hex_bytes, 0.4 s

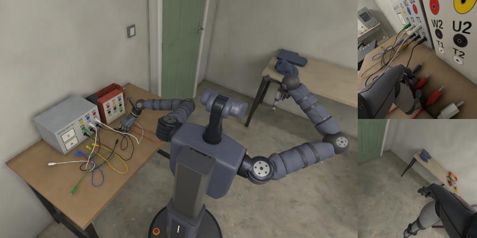R 569 711 929, 0 100 0, 49 0 87, 96, tips 15 -12 123, 21 106 124, 4 106 125, -13 107 122, -28 104 102. L -297 1111 1077, -14 98 14, 70 0 72, 8, tips 18 -30 107, 18 -64 108, 6 -44 74, -10 -40 66, -21 -39 59. Base. Camera 1107, 4 68 73, 100 -7 0

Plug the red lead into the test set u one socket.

8008008008008008000008008008008008008008008008008008008008008008008047FF80E800800800EA5800800800800800800800800800800800800800800800800800800
